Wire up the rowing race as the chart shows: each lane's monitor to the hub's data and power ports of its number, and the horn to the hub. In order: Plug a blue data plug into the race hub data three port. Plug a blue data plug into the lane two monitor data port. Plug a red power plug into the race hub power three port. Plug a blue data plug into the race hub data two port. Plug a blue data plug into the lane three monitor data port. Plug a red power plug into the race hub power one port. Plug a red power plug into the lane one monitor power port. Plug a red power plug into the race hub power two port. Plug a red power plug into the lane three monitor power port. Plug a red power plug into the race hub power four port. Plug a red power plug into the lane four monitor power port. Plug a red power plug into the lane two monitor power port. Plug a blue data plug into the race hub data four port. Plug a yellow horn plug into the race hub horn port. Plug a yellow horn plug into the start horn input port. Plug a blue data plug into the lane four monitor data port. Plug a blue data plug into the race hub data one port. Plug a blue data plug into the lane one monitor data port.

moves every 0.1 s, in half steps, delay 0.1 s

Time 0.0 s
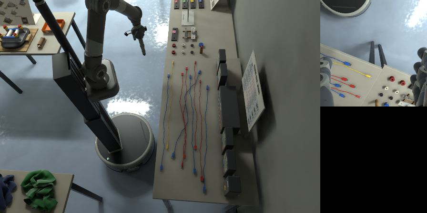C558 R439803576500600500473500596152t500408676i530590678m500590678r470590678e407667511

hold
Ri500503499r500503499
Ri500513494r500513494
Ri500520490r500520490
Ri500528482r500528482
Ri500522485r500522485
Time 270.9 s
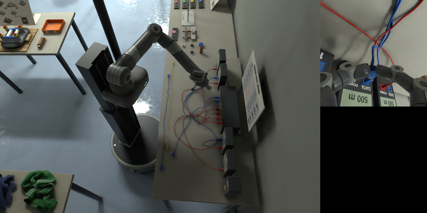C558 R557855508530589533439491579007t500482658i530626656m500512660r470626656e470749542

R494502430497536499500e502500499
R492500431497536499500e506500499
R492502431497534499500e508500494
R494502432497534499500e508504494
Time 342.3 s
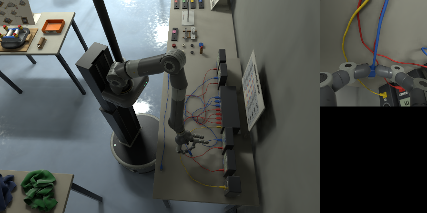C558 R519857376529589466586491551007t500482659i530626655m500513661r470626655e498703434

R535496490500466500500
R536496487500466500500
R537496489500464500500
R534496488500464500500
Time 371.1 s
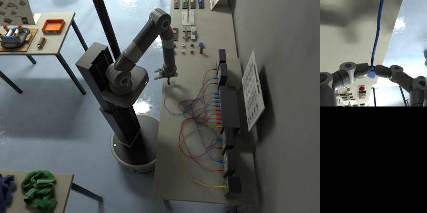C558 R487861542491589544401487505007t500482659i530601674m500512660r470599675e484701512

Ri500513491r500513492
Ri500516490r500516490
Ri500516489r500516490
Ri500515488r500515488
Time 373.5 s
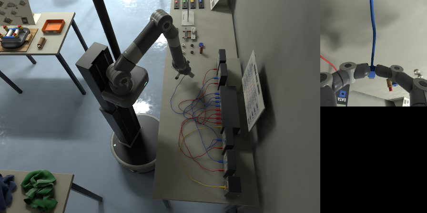C558 R531857543527589535433491574007t500482659i530626655m500512661r470626656e485700508

R563494521498536496500
R563494526499536498500
R565496529496536497500
R560498534496536497500
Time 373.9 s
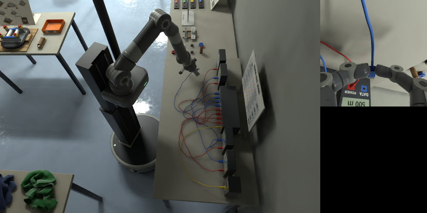C558 R546856547537589525457492590007t500482659i530626655m500512661r470626656e483704516

R554496543497536499500
R549498548497534499500
R543502553496534497500
R538506557496534497500
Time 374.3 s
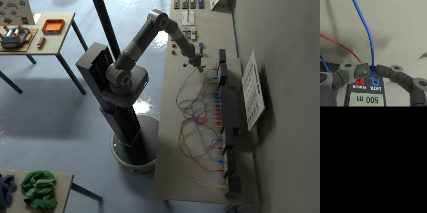C558 R556855555542590514479494598007t500482659i530626655m500512661r470626656e479710523

R534514559498532496500
R535522552499528498500
R534530535499518498500
R530530517499510498500
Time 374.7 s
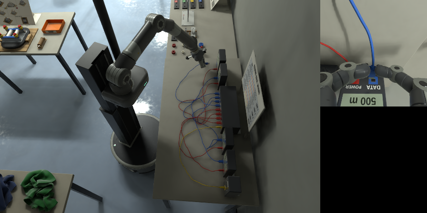C558 R566859568544590501506495600007t500482659i530626655m500512661r470626656e475728535

R516518506
R504504500
hold
hold
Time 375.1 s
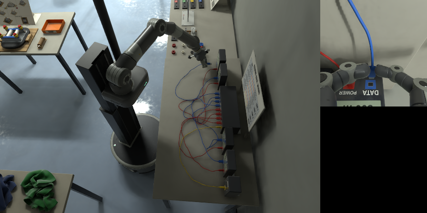C558 R569863569545589500509496600007t500482659i530626655m500512661r470626656e476732535

R517500499499502498500
R534500497
R539502495
R537500494
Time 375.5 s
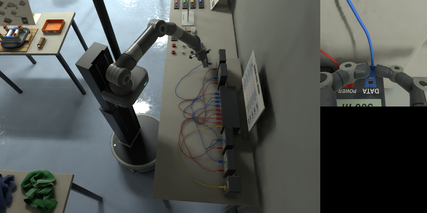C558 R572863569545589499510496599007t500482659i530626655m500512661r470626656e477734535

R530498497500500500500
R522500499
R514500498
R514498498
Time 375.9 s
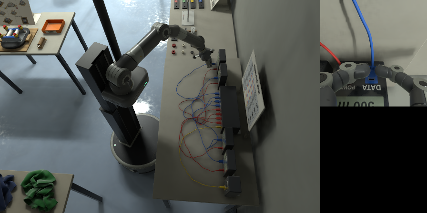C558 R580863568545589498510497599007t500482659i530626655m500512661r470626656e482739531

R513498499
R513500499
R510500498
hold
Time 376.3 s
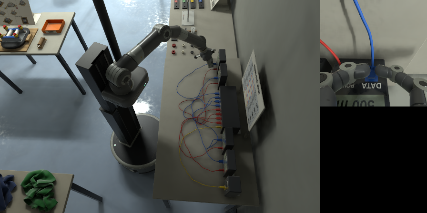C558 R581863568545589498510497599007t500482659i530626655m500512661r470626656e483740531

hold
hold
R510500498
R514498498
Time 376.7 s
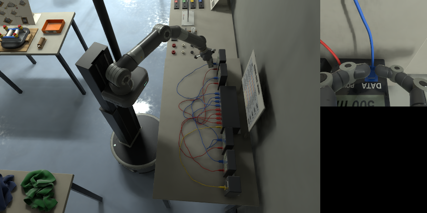C558 R582863568545589499510497599007t500482659i530626655m500512661r470626656e484740530

R519498498
R521498497
R521500497
R519500498
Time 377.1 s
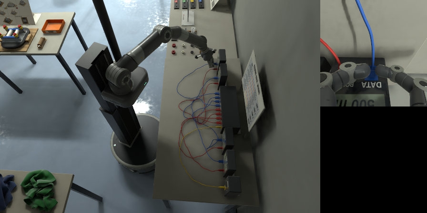C558 R583863568545589498510497599007t500482658i530626655m500513661r470626656e485742530

R519498498
hold
R510498498
R504498498
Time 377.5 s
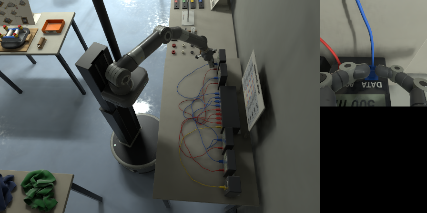C558 R584863568545589498510497599007t500482658i530626655m500512660r470626656e485742529

R502498499
hold
hold
R502500499t500505497m500493496
R499498498t500499500m500499500
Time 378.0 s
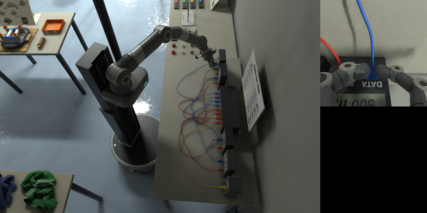C558 R584863568545589499510497599007t500482658i530626655m500512661r470626656e485741530

R497498499t500498500m500501500
R493492499t500497500m500503500
R482474500t500496500m500505500
R470452503t500495500m500508500
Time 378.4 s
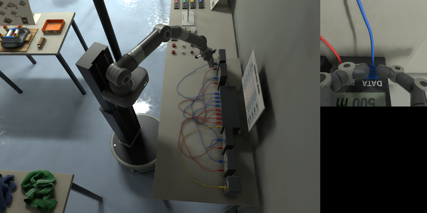C558 R582861568545589499510496599012t500479658i530626655m500515661r470626656e483737531

R456432505t500497500i500499501r500499501
R443420505
R438416505
R436418506498500501500i500499501
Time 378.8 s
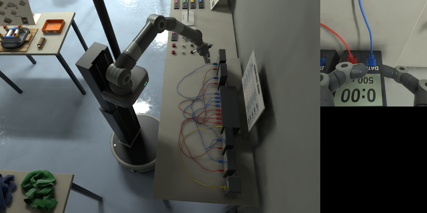C558 R572846569546589499509496599021t500477658i530626656m500521661r470625656e476723532

R436420506
R436420506m500500499
R440426504
R446434503
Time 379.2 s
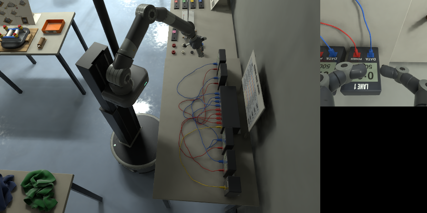C558 R556826571546589500509496600021t500476658i530625657m500521660r470625656e461700531

R457448503
R469462504
R483480501
hold
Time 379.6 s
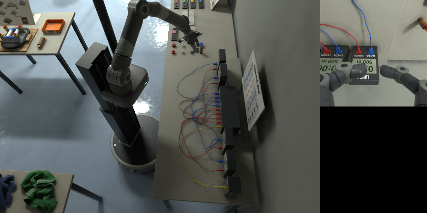C558 R549817571546589499509496599021t500476658i530625657m500521660r470625656e454693530

hold
hold
hold
hold
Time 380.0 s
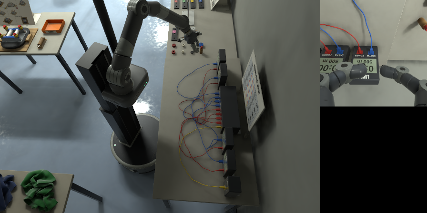C558 R549818571545589499510497599021t500476658i530625657m500521660r470625656e454693530

hold
hold
hold
hold
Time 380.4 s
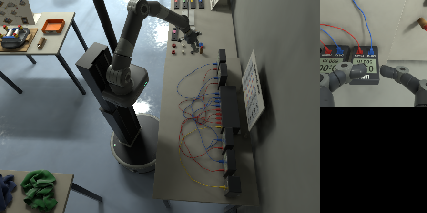C558 R549818571545589499510497599021t500476658i530625657m500521660r470625656e454693530

hold
hold
hold
hold
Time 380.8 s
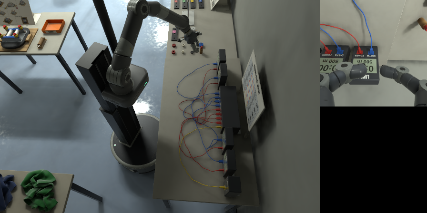C558 R549818571545589499510497599021t500476658i530625657m500521660r470625656e454693530

done
